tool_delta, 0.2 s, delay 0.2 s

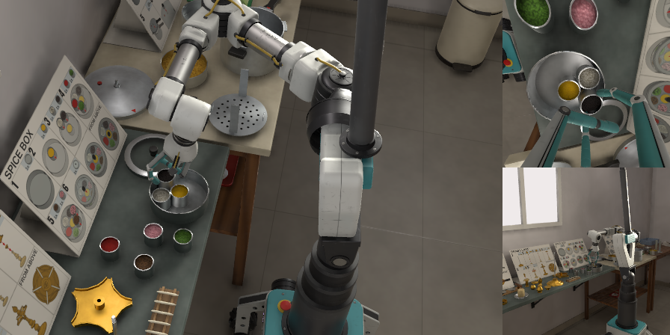R -101 1417 1171, -20 97 16, -73 -25 63, 64, tips 0 53 155, 28 14 200, -27 14 200. Camera 1479, 6 76 65, 100 -8 0

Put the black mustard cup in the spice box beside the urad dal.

R501497512500500500486t500500500i485498497m515499497
